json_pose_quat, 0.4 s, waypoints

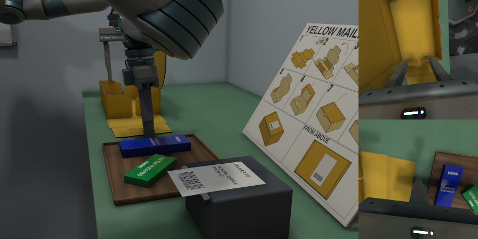R 500 -44 13, 5 -6 -100, -29 -96 5, 0. L 608 346 85, -2 -9 -100, -96 29 -1, 72. Base. Camera 119 -777 290, 52 81 -29, 84 -54 -1
{"right": {"position": [0.500, -0.044, 0.013], "rotation": [0.027, 0.989, -0.145, 0.030], "gripper": 0.000}, "left": {"position": [0.608, 0.346, 0.085], "rotation": [0.034, 0.593, -0.804, 0.031], "gripper": 0.072}, "base": [0.000, 0.000, 0.000]}

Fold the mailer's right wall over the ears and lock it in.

{"right": {"position": [0.506, -0.033, 0.012], "rotation": [0.024, 0.989, -0.146, 0.031]}, "left": {"position": [0.609, 0.344, 0.072], "rotation": [0.046, 0.591, -0.805, 0.025], "gripper": 0.073}, "base": [0.000, 0.000, 0.001]}
